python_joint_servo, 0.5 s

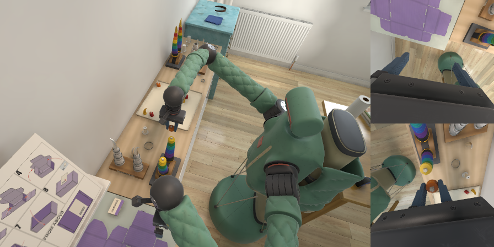R joints 111 19 -84 102 -68 98 -2, 635 108 289, -1 -1 -100, 100 -4 -1, 29. L joints 143 79 -109 113 113 -116 38, 544 525 348, 0 0 -100, 0 -100 0, 110. Torso joints 459. Base. Camera 502 733 1102, 7 -63 -77, -97 -23 10
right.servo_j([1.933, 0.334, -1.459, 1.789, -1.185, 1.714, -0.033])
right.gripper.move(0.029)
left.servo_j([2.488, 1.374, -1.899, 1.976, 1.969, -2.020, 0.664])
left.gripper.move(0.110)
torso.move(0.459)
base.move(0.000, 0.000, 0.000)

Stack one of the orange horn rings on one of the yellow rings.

right.servo_j([1.934, 0.274, -1.457, 1.766, -1.192, 1.697, 0.012])
right.gripper.move(0.020)
left.servo_j([2.488, 1.372, -1.899, 1.976, 1.971, -2.019, 0.666])
